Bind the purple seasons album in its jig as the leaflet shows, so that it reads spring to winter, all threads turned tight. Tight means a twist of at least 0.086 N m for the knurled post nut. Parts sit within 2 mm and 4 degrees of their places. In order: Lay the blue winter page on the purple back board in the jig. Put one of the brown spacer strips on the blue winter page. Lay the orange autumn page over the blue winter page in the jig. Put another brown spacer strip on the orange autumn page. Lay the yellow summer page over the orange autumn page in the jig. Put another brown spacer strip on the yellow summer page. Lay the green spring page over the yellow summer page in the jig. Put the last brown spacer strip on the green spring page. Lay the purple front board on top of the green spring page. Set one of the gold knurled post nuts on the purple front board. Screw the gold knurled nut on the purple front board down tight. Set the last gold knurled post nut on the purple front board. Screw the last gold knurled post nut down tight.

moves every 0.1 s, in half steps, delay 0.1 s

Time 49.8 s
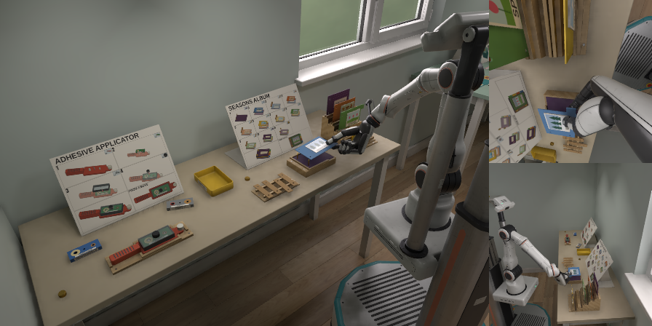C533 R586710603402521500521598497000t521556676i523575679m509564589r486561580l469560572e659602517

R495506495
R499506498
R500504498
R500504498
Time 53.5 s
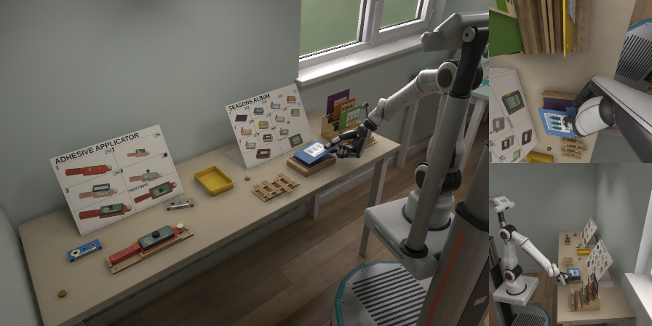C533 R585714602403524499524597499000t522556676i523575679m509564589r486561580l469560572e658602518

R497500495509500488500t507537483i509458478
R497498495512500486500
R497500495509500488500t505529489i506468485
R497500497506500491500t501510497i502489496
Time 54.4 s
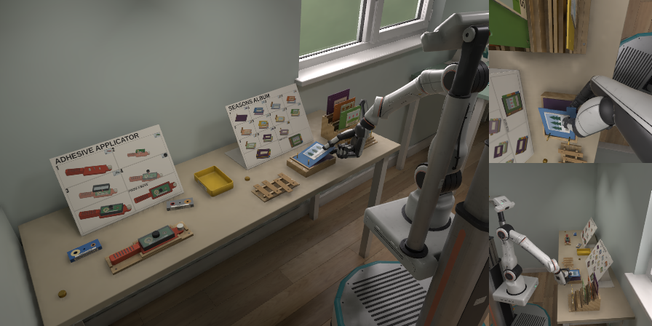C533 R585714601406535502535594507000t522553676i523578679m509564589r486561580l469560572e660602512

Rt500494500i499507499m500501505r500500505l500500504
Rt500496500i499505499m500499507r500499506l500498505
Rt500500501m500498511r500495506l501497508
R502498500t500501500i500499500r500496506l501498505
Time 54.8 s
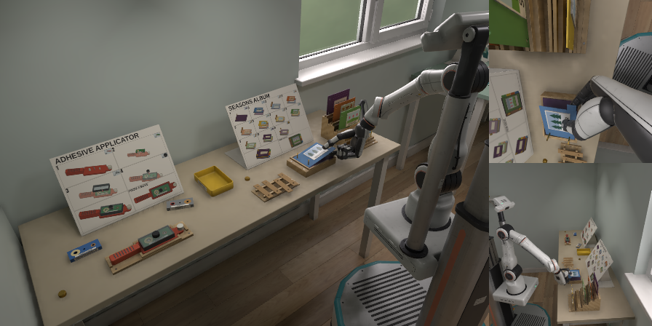C533 R584715601406535502535594507005t521548676i522584678m509564596r486560585l468558577e660602512

R513498499m500500503r500499506
R525498500m500500503r500501505l501500502
R533498500r500500503
R539498501r500500502l501500502
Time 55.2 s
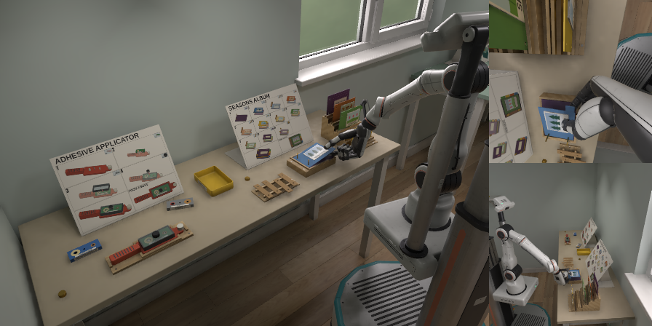C533 R588714601406534502535594507003t521549676i522584678m509562603r486557592l469557582e660602511

R541498500m500500502l500499502
R539498499t500497500i499503500
R535494498502498499500t500491500i499509500
R532488497505494497500t500486500i499514500
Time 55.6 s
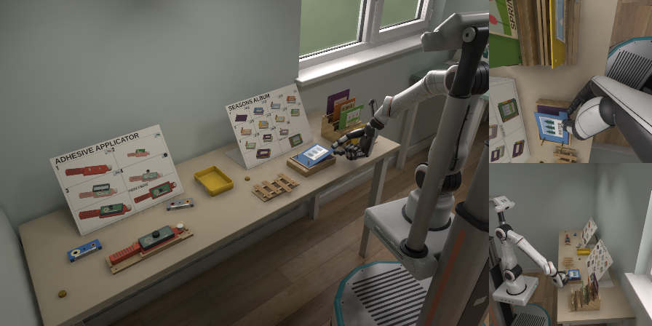C533 R596714601406534502535594507005t521548676i522585678m509562605r486557594l469555584e661602509

R521476499510486494500t500483500i499517500l501500500
R511466498514478491500t500482500i500518500
R500458498517474490500t500482500i500518500
R495456497519472488500t500482500i500517500
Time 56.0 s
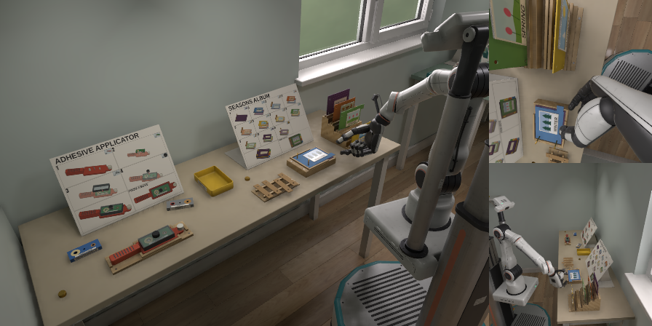C533 R601709600408539494538591519036t521527676i522606678m509562606r486557594l470556584e661602504

R483464492521470489500t500483500i500517500
R472474489521470489500t500483500i500517500
R461484484521470489500t500484500i500516500
R455490481521470489500
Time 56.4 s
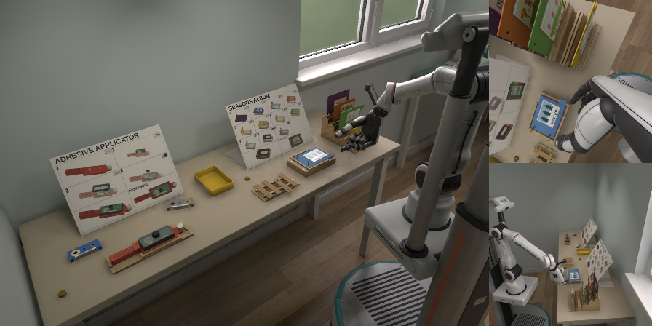C533 R596702597416550481539582542070t521505677i521629678m509562606r486557594l470556584e663602500

R454492479521470489500
R454490479519472488500
R454490479519472490500
R453492481521472491500
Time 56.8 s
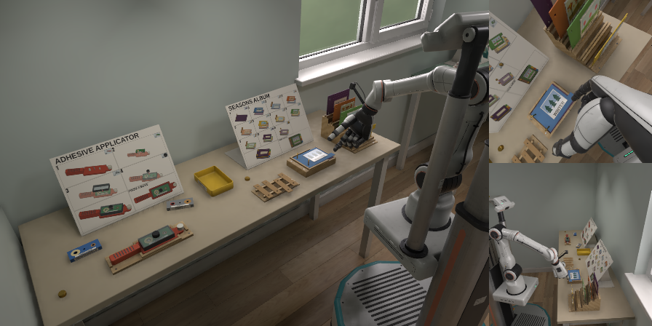C533 R586701592427562471535570562081t521497677i521636678m509562606r486557594l470556584e666602499

R454492479521470491500
R454490479521472491500
R454492479521472489500
R452492476519470488500
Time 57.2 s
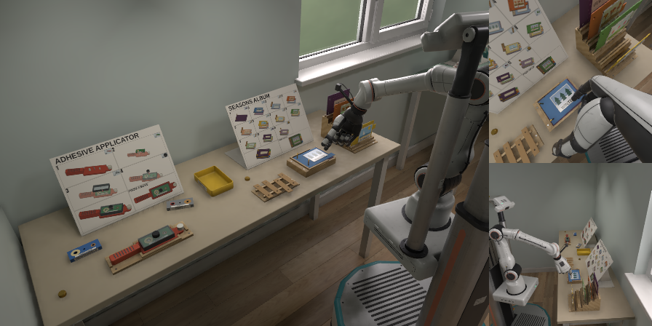C533 R577700588440573467524556579081t521497677i521636678m509562606r486557594l470556584e667602501

R454494477519472490500
R454498477521472491500
R454504477521470491500
R453508474519470490500
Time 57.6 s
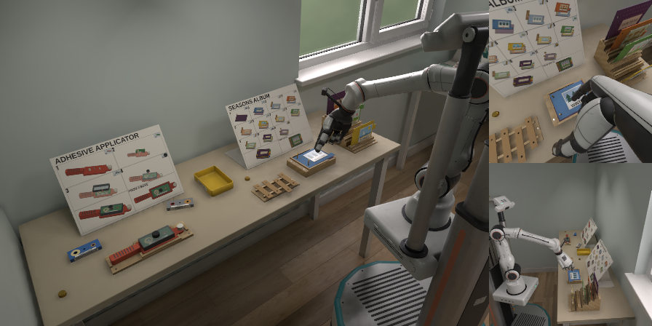C533 R567700583455583467509541591081t521497677i521636678m509562606r486557594l470556584e667602504

R453512472519472490500
R455514475521472491500
R455514475521472491500
R455514473519472490500
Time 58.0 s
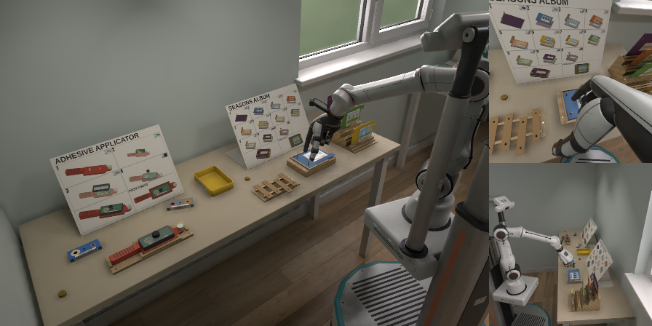C533 R557704577470591472491526596081t521497677i521636678m509562606r486557594l470556584e663602508

R455514473519472490500
R455514473521470491500
R453514472521470491500
R456514471519472490500
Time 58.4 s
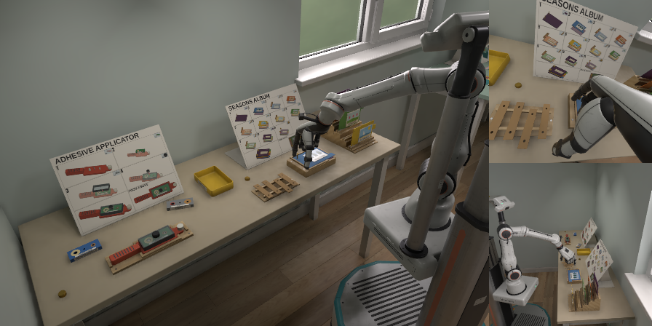C533 R547707572484597482471513595081t521497677i521636678m509562606r486557594l470556584e657602512

R459518472519472490500
R461522474519472490500
R470536480518476492500
R479546485516480494500
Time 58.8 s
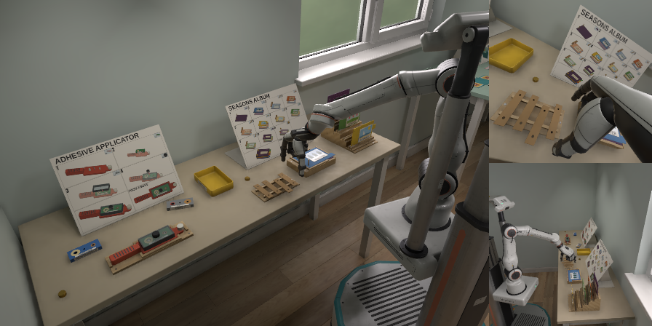C533 R538712567495600494452503588081t521497677i521636678m509562606r486557594l470556584e649602514

R488546489512482495500
R494538492507486498500
R499522498504494499500
hold
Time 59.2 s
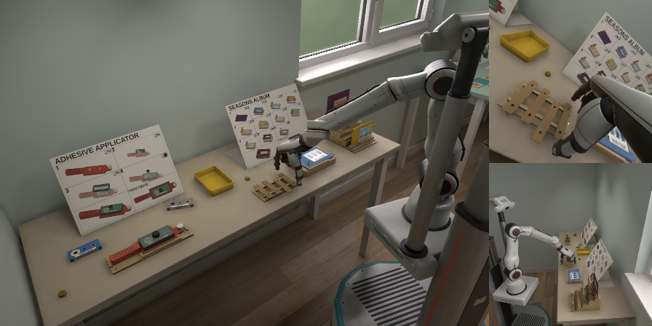C533 R536722565500600502442499581081t521497677i521636678m509562606r486557594l470556584e643603515

hold
R502498500500500502500
hold
hold
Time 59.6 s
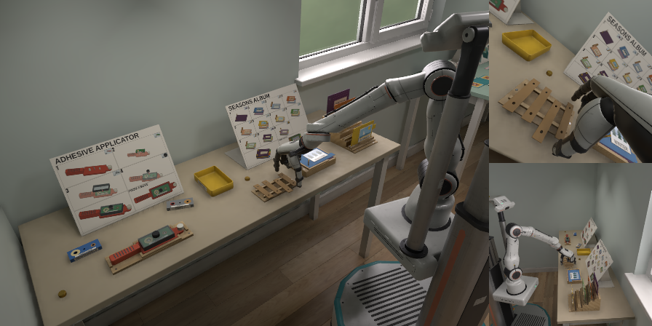C533 R536722565500600502442498581081t521497677i521636678m509562606r486557594l470556584e643603515

R504504501
R504512501
R504516501
R502514500500498500500
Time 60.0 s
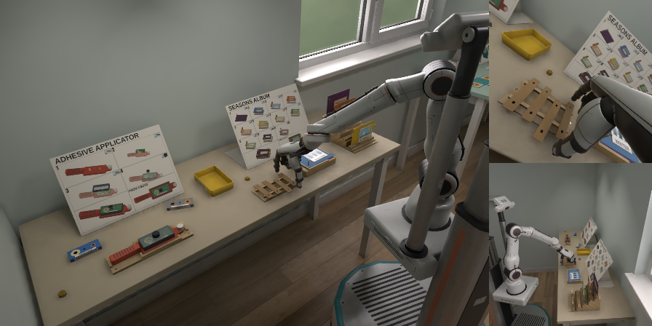C533 R536724565500600502442498581081t521497677i521636678m509562606r486557594l470556584e642604516

R502508500
hold
hold
R502498500t500503500i500498500
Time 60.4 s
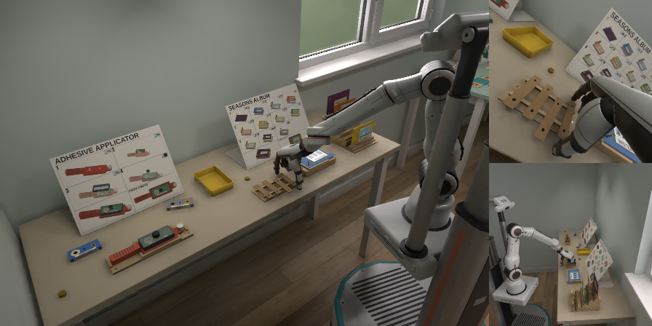C533 R536726565500600502441498581080t521497677i521636678m509562606r486557594l470556584e642604516

Rt500505500i500496500
Rt500505500i500496500
Rt500505500i500496500
Rt500505500i500496500
Rt500505500i500496500
Rt500501500i500501500
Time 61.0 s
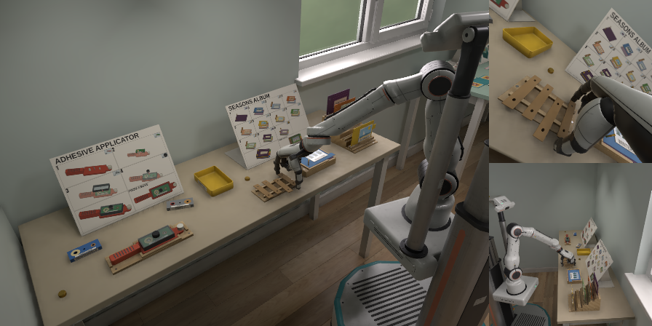C533 R536726565500600502441498581070t521505677i521630678m509562606r486557594l470556584e642604516

Rt500503500i500497500m500500499r500500499
Rt500507501i500493501m500499495r500500496l500501497
Ri500492501l501501496
R502496500t500508500i500492500m500500495r500500496
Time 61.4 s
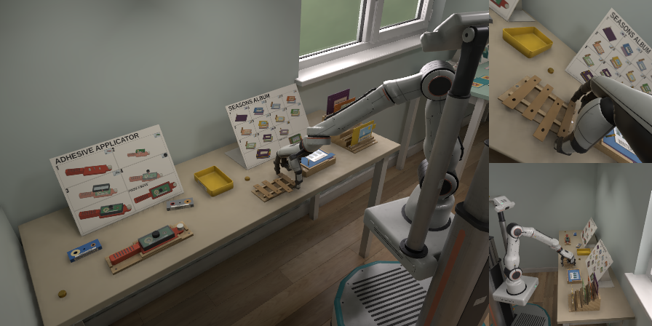C533 R536726565500600502441498581068t521506677i521629678m509561601r486557591l470556582e642604516

R503486503m500500495r500500496l501501497
R508474508r500500496l501501497
R520458521m500500496r500501496l500501497
R532448537m500500496r500501496l500501497
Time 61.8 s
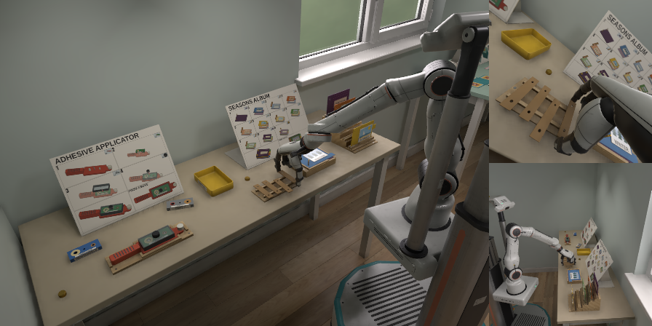C533 R538720568500600502441498581068t521506676i521629678m509562596r486557586l470558578e646603515

R545446554500500502500
R553450564m500500496r499501496l500501497
R557462569500502500500
R557474571m500501497r499501497l500501497
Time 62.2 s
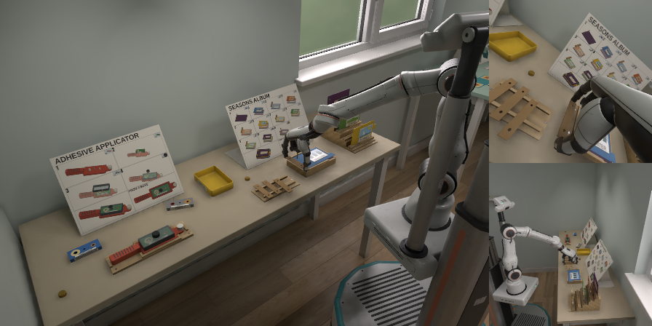C533 R548710581499600502441498581068t521506676i521629678m509562591r486559582l469559574e656602513

R553488564
R543498551i501493501m500502498r500502498
R528502529
R512500511
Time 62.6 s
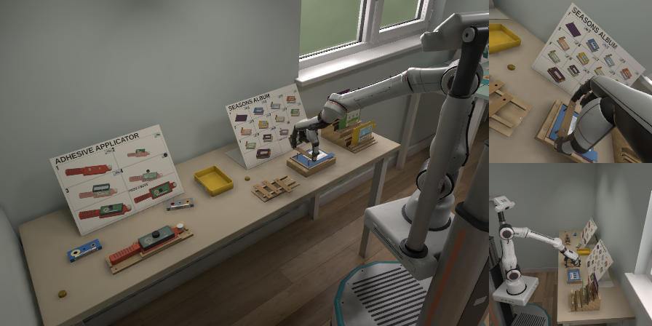C533 R557709592499600501442498581069t521506676i522629678m509564589r486560579l469560572e658602512

hold
hold
hold
hold
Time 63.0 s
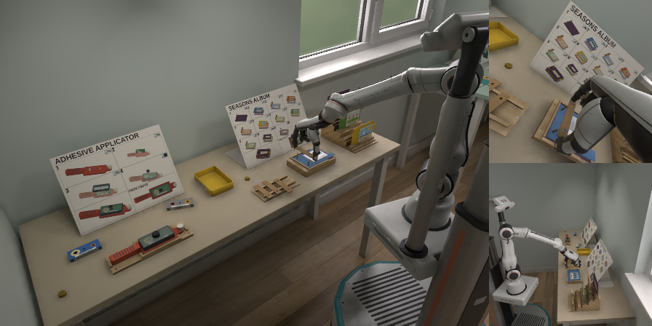C533 R557709592499600502442498581069t521506676i522629678m509564589r486560579l469559572e658602512

hold
hold
R497504495498500500500
R494510492496502501500
R493512494494502501500
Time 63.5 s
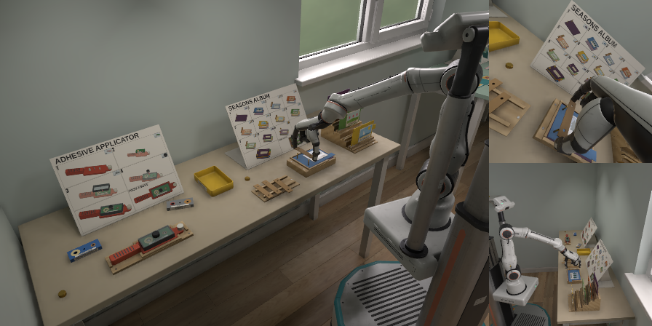C533 R556710591499600501442499582069t521506676i522629678m509564589r486560579l469559572e657602513

R493510494
R497508497498500500500
R500506500
R501504502
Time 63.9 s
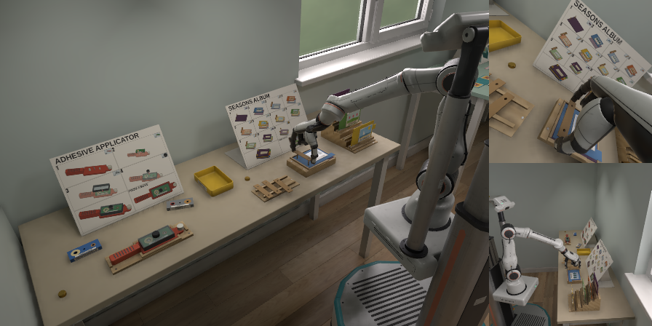C533 R555713591500600498443501582069t521506676i522629678m509564589r486560579l469559572e655602514

R501504502
R502504500
R502504500
R502504500
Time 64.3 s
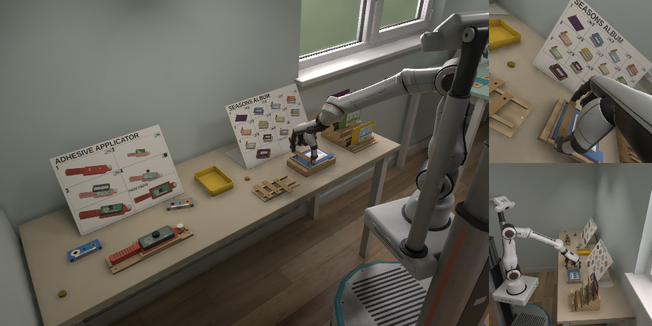C533 R555714591499600499443501582069t521506676i522629678m509564589r486560579l469559572e654602515

hold
R502500499t501508500i500492500r499501500
Rt501508500
Rt501509500i499493500
hold
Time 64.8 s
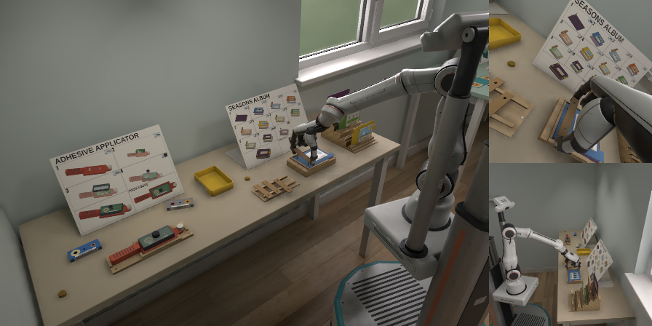C533 R555714591499600498443501582065t522509676i522625678m509564589r485561580l469559572e654602515

hold
R502492499
R499484496
R489482485
